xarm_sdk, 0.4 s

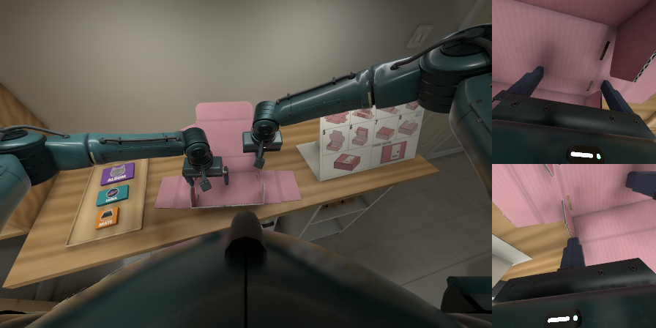R 522 -43 82, 31 3 -95, -8 100 0, 0. L 459 127 16, 12 0 -99, -4 100 0, 109. Base. Head 0 50. Camera 103 0 532, 65 0 -76, 0 -100 0
right.set_servo_cartesian([522.3, -43.4, 81.8, 179.7, 18.2, -175.7])
right.set_gripper_position(0)
left.set_servo_cartesian([458.6, 127.4, 15.6, -180.0, 6.9, -177.8])
left.set_gripper_position(845)
base.move(0.0, 0.0, 0.0)
head.move(0.0, 49.9)

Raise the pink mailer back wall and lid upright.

right.set_servo_cartesian([490.0, -47.0, 67.7, 179.6, 22.3, -175.5])
left.set_servo_cartesian([458.7, 128.3, -1.4, -180.3, 6.7, -177.3])
left.set_gripper_position(850)
head.move(0.1, 49.8)
